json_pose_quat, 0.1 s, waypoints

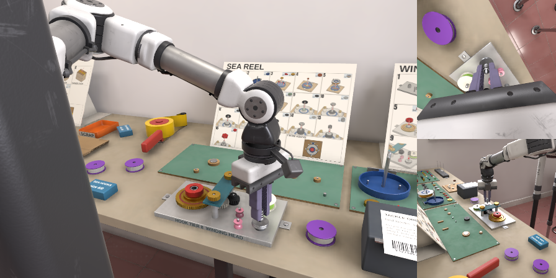R 545 -231 46, 0 -1 -100, -81 59 0, 14. Base. Camera 44 -266 411, 89 24 -38, 24 -97 -5
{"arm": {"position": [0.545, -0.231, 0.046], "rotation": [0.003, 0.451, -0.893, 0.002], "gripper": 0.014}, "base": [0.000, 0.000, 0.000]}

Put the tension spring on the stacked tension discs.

{"arm": {"position": [0.545, -0.231, 0.041], "rotation": [0.000, 0.448, -0.894, 0.001], "gripper": 0.000}, "base": [-0.001, 0.000, 0.000]}
